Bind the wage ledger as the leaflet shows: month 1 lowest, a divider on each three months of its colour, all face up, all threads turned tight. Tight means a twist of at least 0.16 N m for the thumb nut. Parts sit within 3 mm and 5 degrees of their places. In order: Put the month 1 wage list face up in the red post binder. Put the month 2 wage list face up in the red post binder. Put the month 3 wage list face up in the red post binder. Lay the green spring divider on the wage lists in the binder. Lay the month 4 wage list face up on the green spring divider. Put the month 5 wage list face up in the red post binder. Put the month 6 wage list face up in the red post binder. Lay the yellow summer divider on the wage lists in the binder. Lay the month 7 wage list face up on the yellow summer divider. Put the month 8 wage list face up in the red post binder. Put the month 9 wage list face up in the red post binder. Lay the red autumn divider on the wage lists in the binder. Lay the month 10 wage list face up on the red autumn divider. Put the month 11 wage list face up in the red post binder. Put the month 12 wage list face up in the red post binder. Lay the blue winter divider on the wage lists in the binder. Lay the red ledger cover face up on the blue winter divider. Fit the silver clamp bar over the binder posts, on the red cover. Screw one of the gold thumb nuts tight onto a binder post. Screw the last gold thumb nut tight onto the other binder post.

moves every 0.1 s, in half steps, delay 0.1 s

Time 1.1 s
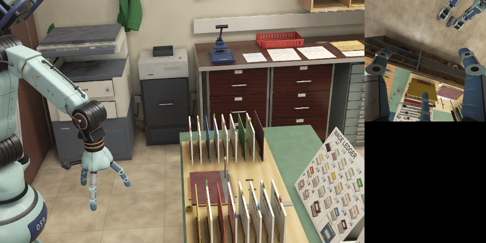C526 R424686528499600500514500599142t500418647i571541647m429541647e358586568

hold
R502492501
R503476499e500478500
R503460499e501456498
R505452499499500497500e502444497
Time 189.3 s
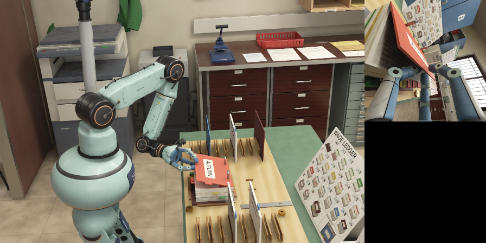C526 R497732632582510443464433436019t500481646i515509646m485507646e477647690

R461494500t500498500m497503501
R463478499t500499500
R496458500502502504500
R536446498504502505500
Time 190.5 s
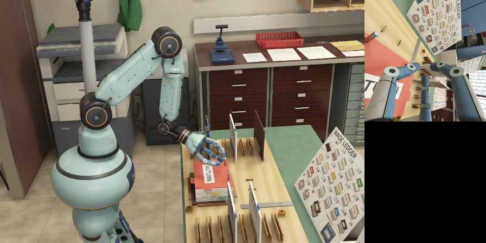C526 R527718614579547462495443418025t500479647i517510646m482510646e476601638

R544466421517478526500
R537464420515478530500
R534462418510480534500
R529462422505486535500
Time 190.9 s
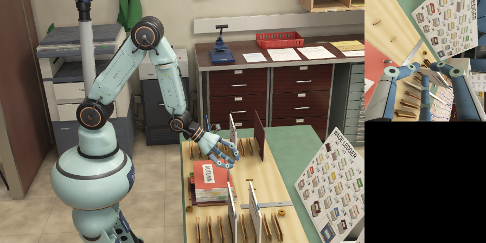C526 R535711598572567479519453414025t500479647i517510646m482510646e460588619

R530462429501492538500
R529464438498496538500
R527468442494500538500
R523472444491502536500
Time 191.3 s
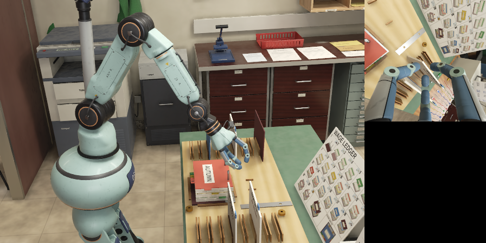C526 R541703584551583480534459416025t500479647i517510646m482510646e455585615

R523476449489504535500
R521480452484504535500
R519490456480506535500
R516496461476506530500
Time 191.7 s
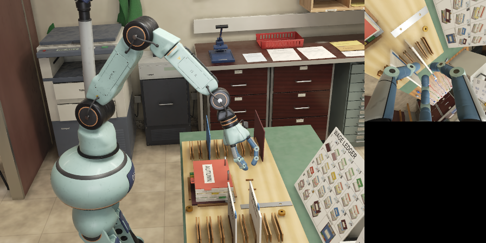C526 R544699572528591469543460419025t500479647i517510646m482510646e462589614

R513504466473506526500
R511510469470506524500
R510520471468506523500
R508530475470506520500
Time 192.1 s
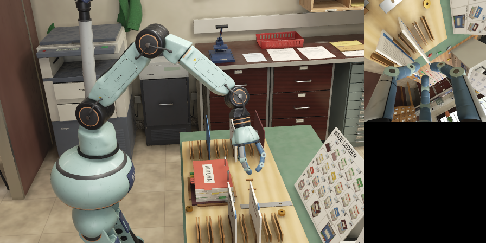C526 R546700564510586450548452427025t500479647i517510646m482510646e471598614

R507548481472504516500
R504562486476504514500
R502558492484502507500
R501544498
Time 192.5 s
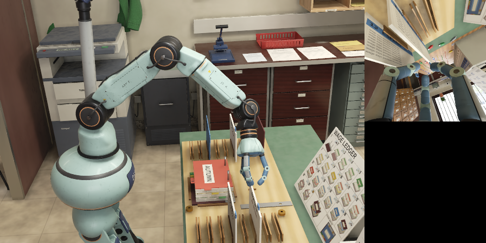C526 R547711560500577436551445434025t500479647i517510646m482510646e481609615

R499524502
R499510502
hold
hold
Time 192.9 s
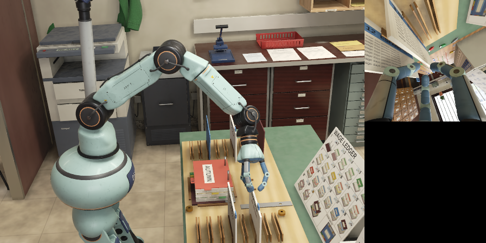C526 R547714560501576435551444434025t500479647i517510646m482510646e482610615

R499512502
R499524502
R499530502
R500530500t500501500m501500500
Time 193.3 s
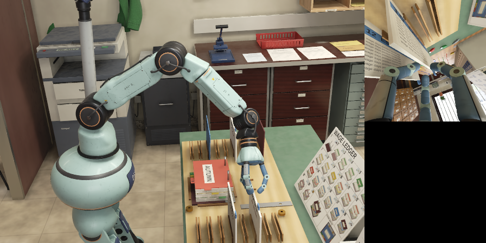C526 R547719561501576435551444434025t500479647i517510646m482510646e484612615

R500528500t500505498i494496497m506496497
R500524500t500501500i500499500m500499500
R500522500t500506497i492495496m508495496
R500520500t500498501i502501501m498501501
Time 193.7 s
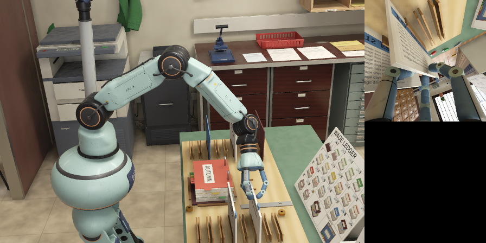C526 R547725561501576435551444434015t500483645i513507644m487507645e486616614

R500512500t500504499i495497498m506497498
R500504500t500508497i490495495m510495495
Rt500511495i487493493m513493493
Rt500501502i505503503m495503503
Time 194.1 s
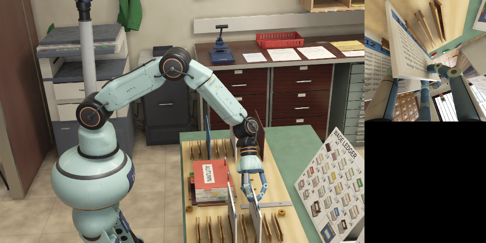C526 R547726561501576435551444434006t500488643i511506643m491503642e486617614

hold
Rt500499503
Rt500503501
Rt500505500
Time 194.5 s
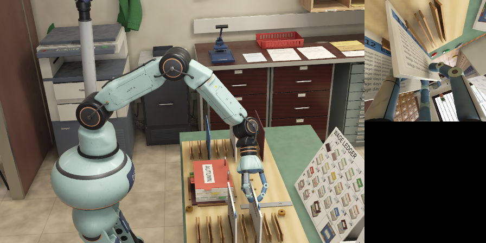C526 R547726561501576435551444434016t500487647i516509647m485508647e486617614

Rt500505500
Rt500505500
Rt500505500
Rt500508496i489494495m511494495
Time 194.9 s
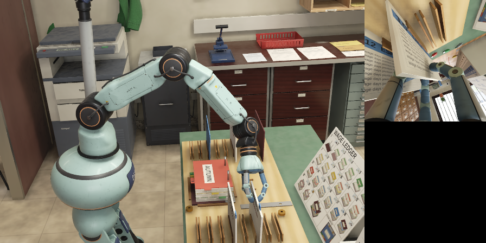C526 R547726561501576435551444434013t500493647i516509647m484509647e486617614

Rt500516490i478487487m522488487
R500500500t500522484i471483479m529483479
Rt500515490i479488486m517490489
Rt500511493i484490490m510493493
Rt500513492i481489488m512492492
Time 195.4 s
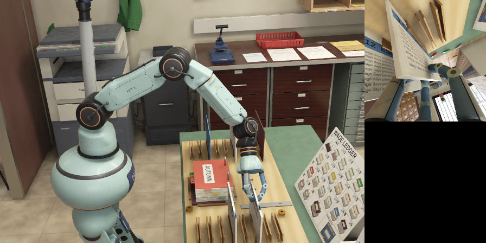C526 R547726561501576435551444434001t500496645i512507645m494504643e486617614

Rm513492491
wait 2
R500478500
R500454500
R499430506t500515491i480488487m514491490
R499414513t500517489i477487485m517490488
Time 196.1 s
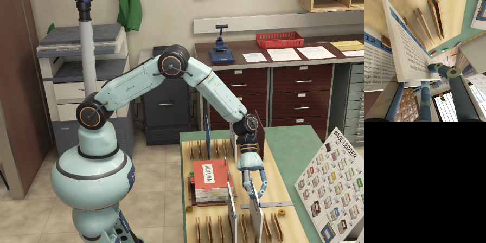C526 R547719561501576436551444434001t500496645i512507645m494504643e483611615

R501402526t500519487i475485482m519488485
R499400537t500520486i474484480m520488484
R499402541
R500402544i475484481
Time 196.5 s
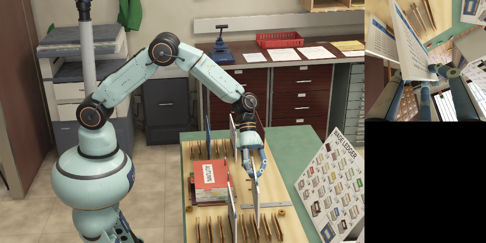C526 R547696568501576436551444434001t500496645i511507645m494504643e475600620

R500400544503500499500
R500406544506500497500
R497430533515496490500
R494458522523494484500
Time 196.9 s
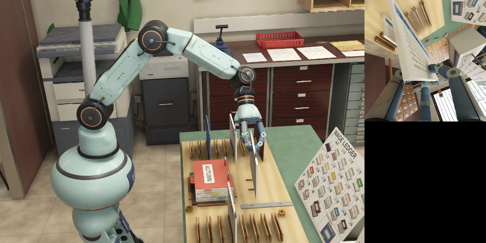C526 R547677577505580440550446432001t500496645i511507645m494504643e465591624

R493482512526492478500
R493496508527492477500
R492506509527492474500
R489512510526492471500
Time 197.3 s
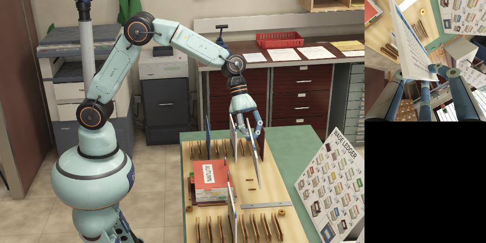C526 R546676580520587456546452425001t500496645i512507645m494504643e454584622

R487520511523492472500
R488526512522492471500
R486530515519494467500
R484534519516496465500
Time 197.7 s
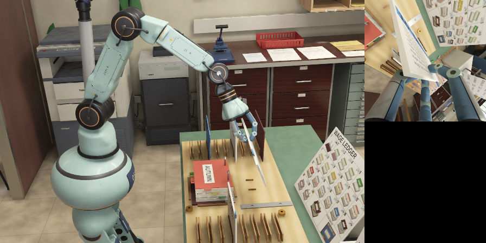C526 R544681584544586474539456419001t500496645i512507645m494504643e447579620

R482540522511496465500
R481542524509498464500
R482544531508500463500
R480546539506502462500
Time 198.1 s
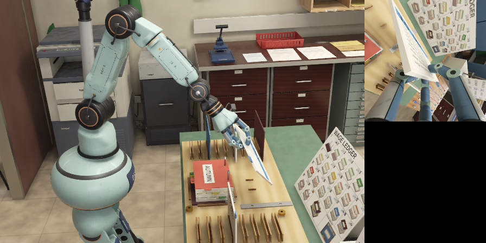C526 R541689588563575480529453417001t500496645i512507645m494504643e445579620

R481542544503506463500
R480540551501510463500
R479538555495514465500
R478534561491518467500
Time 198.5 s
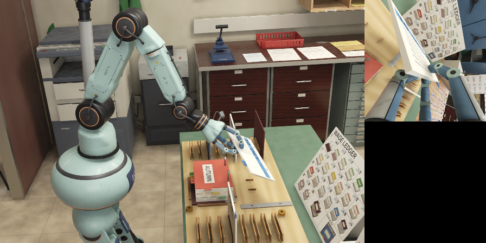C526 R536698600581553475508448415001t500496645i512507645m494504643e455584622

R474530564490520469500
R472528565489520471500
R466530566488522470500
R462528566485522470500
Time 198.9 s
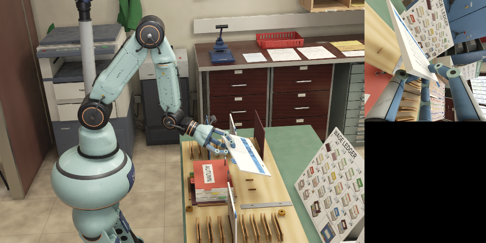C526 R530704613585532459483443420001t500496645i512507645m494504643e472597637

R453528565485522470500i475483480
R447530564485522470500
R437536561485520470500
R429542558484518472500
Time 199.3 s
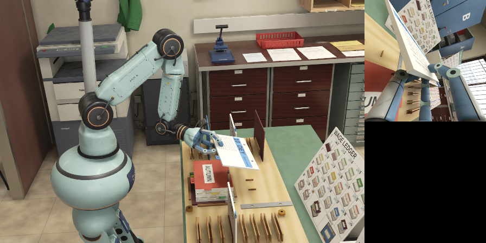C526 R518710625582509443459440431001t500496645i512507645m494504642e481619665

R426548547486514476500
R431550531491510483500
R448544514496506491500
R467534504
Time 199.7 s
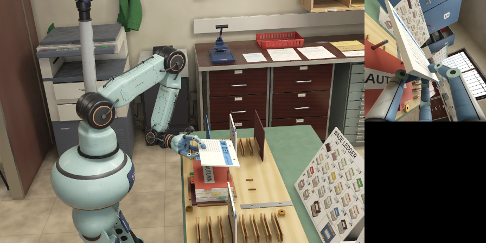C526 R505718632578495438448441439001t500496645i512507645m494504642e478640686

R485522498
hold
hold
hold
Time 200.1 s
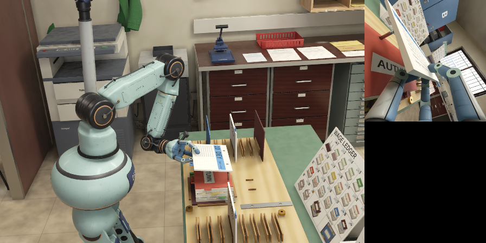C526 R502722632578494437447441439001t500496645i512507645m494504642e478643687

R503514502502502497500
R504526505502502492500
R504530505502502492500
R505528503503502495500
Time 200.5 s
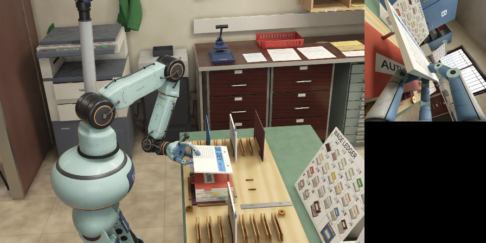C526 R502725632577493436444444439001t500496645i512507645m494504642e479649688

R503522502
R500518500
R500516500
R500514500
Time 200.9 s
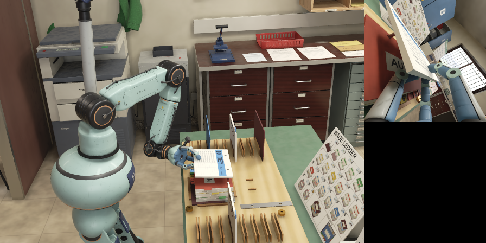C526 R503730633576492435443445439001t500496645i512507645m494504642e479653688

R500508500
hold
R500500500
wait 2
R500498500500500504500
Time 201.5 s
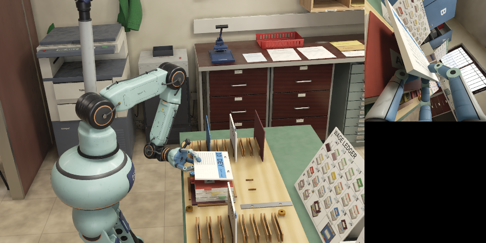C526 R503732633576492436443445439001t500496645i512507645m494504642e479654689

R499494497499500509500
R499492497498498511500
R499494497500498512500
R500494500500500512500
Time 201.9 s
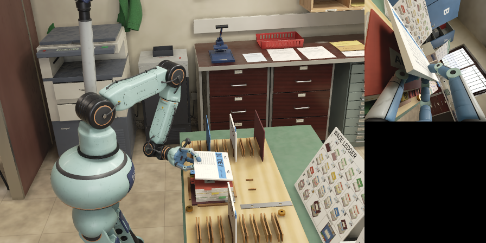C526 R503731632577497436447441439001t500496645i512507645m494504642e479650688

R500496500499500509500t500515490i480487486m515491489
R500498500t500505497i493495496m506497497
Rt500499500i501500500m499501500
R500498500500500500500t500497500i503502500m497502500
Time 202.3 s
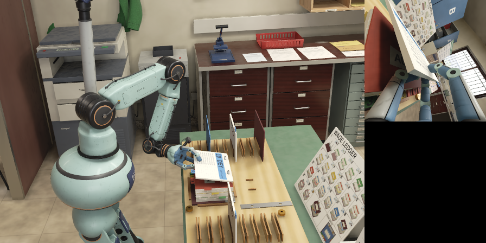C526 R503730632577502436451438439003t500495646i513507646m493504643e479647688

Rt500497500i503502500m498501500
R500500500m501499499
Rt500498500
Ri498499500
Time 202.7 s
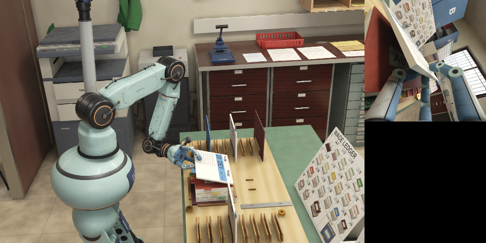C526 R503730632577502436451438439008t500491646i516509646m492505643e479647688

Rt500500499i496498499m501500500
hold
hold
R490496501t500494499i501501500m497504502
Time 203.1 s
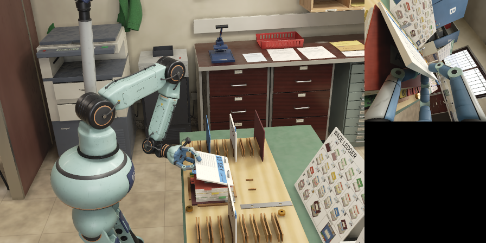C526 R502731632577502436451438439007t500490645i513507645m492504643e479648688

R477496500t500489500i504502501m492507503
R468500500t500489500i504503501m490508504
R465504500t500491501i504502501m490508504
R459502499t500497501m494504502
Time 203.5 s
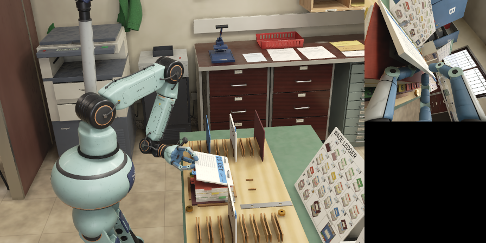C526 R497731632577502437451438439023t500478646i516509646m484510646e475650692

R458492501m499500500
R472460504502500501500t500503500
R495430509504498505500t500503500
R528430523512494512500m501499500
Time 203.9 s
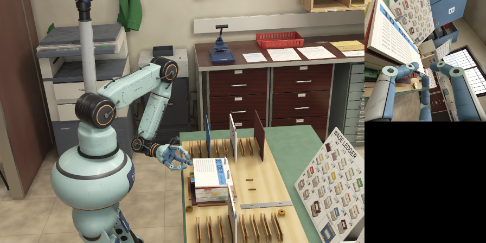C526 R490725633578503437452438438027t500478646i518510646m481511647e469641696

R555444541519490518500m501499500
R564460549525488521500t500501500
R563472546524486523500
R556478542524484523500
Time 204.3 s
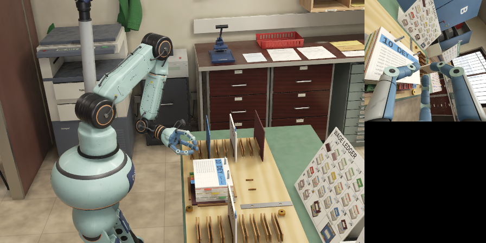C526 R501715642580523445465443426025t500479646i518510646m482510647e465612683

R556480539524482523500
R551480536525480521500
R547482534525480521500
R544482532524480523500
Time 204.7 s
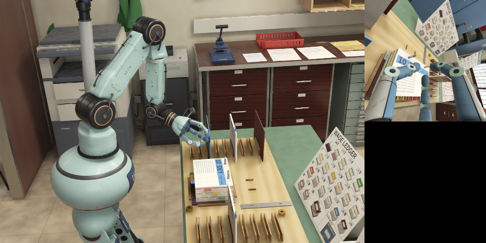C526 R513711651581545461485453413025t500480646i518510646m482510647e459595666

R542482531524480523500
R539482532522480522500
R539484532522480522500
R538484534524480523500
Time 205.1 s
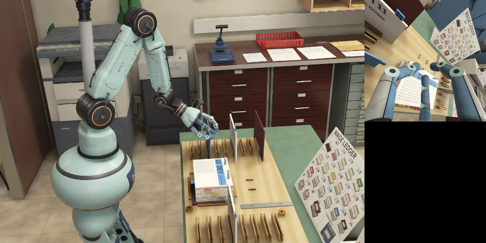C526 R522708658576562481504466406025t500480646i518510646m482510647e452585653

R537486536524480523500
R533486538521480524500
R534486541520480525500
R533488542522480526500
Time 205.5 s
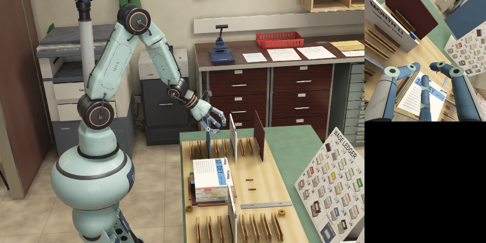C526 R529706667565576502523484404025t500480646i518510646m482510647e450582646

R533488542520482525500
R531488541520482525500
R532488544520482525500
R532488544519482527500
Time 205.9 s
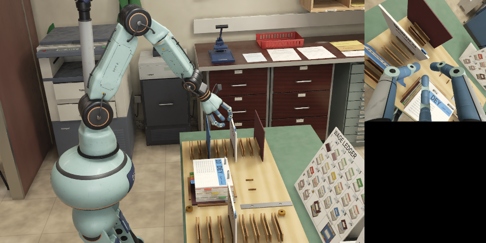C526 R535704677547585522537503407025t500480646i518510646m482510647e454584644

R529490545519480527500
R529494542519480527500
R529496542519482527500
R527502541516482528500
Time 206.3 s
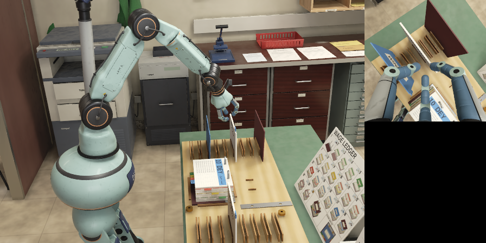C526 R541702686525589538546524415025t500480646i518510646m482510647e463590644

R525512540514480527500
R522534534514484524500
R517552526511488520500
R508550514
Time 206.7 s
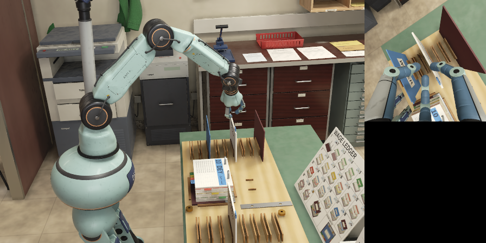C526 R545707695502587549550541424025t500480646i518510646m482510647e476603646

R500540504
R497522501501500498500
hold
hold
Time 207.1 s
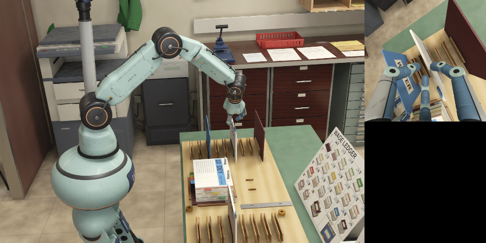C526 R545714696499586550551544426025t500480646i518510646m482510647e479607647

hold
R500512500
R498526499
R500532500
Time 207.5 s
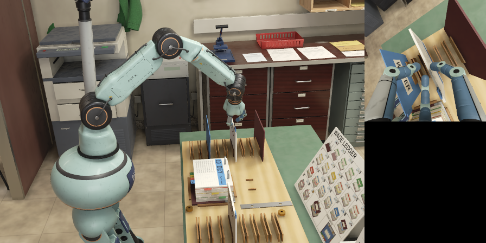C526 R545716696499586550551544426025t500480646i518510646m482510647e480608647

R500530500i499500500m501499500
R500528500t500504498i494497497m506496497
R500526500t500501500i499500500m501500500
R500524500t500506498i493496497m507496497
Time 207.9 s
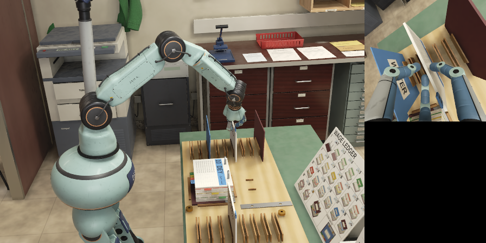C526 R545722696499586550551544426018t500482645i515509645m485508645e482611648

R500522500t500510496i488493494m512493494
R500514500t500498501i502501501m499501501
Rt500496502i505503503m495503503
Rt500493503i506504504m492506504
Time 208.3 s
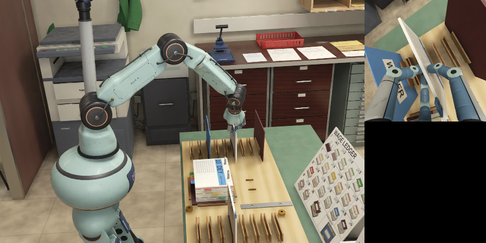C526 R545725696500586550551544426018t500482646i515508646m486508646e483613648

R500500500t500502501i499500502m501500502
Rt500504500i496498500
Rt500505500i494497500m505497500
Rt500505500i494497499m506497499
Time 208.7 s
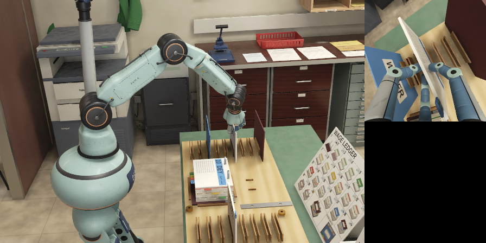C526 R545725696500586550551544426012t500486646i512507647m488507647e483613648

Rt500505500i495497499m506497499
Rt500505500i499499499
Rt500499499m505497499
Rm506497499
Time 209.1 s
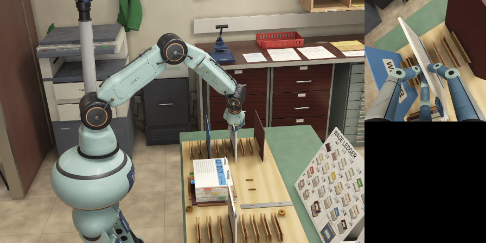C526 R545725696500586550551544426007t500489647i512507647m491505647e483613648

Rt500501499i497498499m502499499
Rt500511496i487492493m512494493
Rt500520491i477486485m521489484
Rt500523486i470483476m528486476
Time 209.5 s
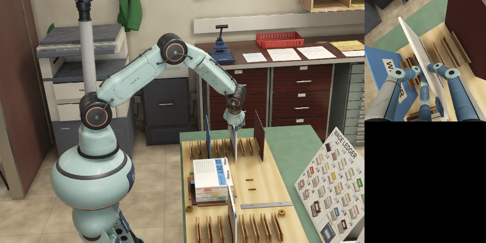C526 R545725696500586550551544426002t500492645i511506647m494502646e483613648

Rt500520487m526487478
hold
Rt500520487i472483477
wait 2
Ri472483478
R500496500
R500478500
R498456499
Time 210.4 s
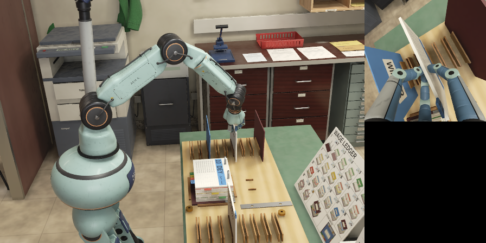C526 R545724696500586550551543426001t500493645i510507647m495502645e483612648

R499432495
R500416488
R501406475
R501402463
